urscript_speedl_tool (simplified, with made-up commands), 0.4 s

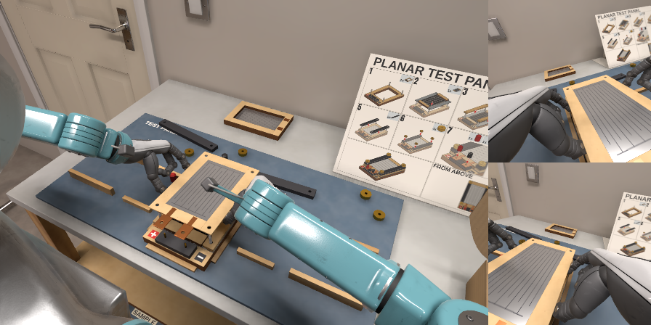R -10 545 467, -44 87 25, 54 3 84, 36, tips 16 8 124, 21 84 124, 5 34 78. L -152 546 543, 45 87 -23, -41 -3 -91, 38, tips 15 -8 125, 19 -88 125, 6 -34 78. Base. Camera 614, 0 67 74, 100 0 0

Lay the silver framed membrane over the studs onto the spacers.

right: speedl(in_tool([-0.012, 0.000, 0.018, -0.01, 0.00, 0.01]), a=5)
right: rq_move(158)
right: set_thumb([-0.002, 0.000, 0.000])
right: set_index([-0.001, 0.002, 0.002])
right: set_middle([0.000, 0.000, 0.000])
left: speedl(in_tool([-0.011, 0.000, 0.020, 0.00, 0.00, 0.00]), a=5)
left: rq_move(157)
left: set_thumb([0.000, 0.000, 0.000])
left: set_index([0.002, 0.003, 0.000])
left: set_middle([0.000, 0.000, 0.000])
set_base([0.000, 0.000, 0.000])
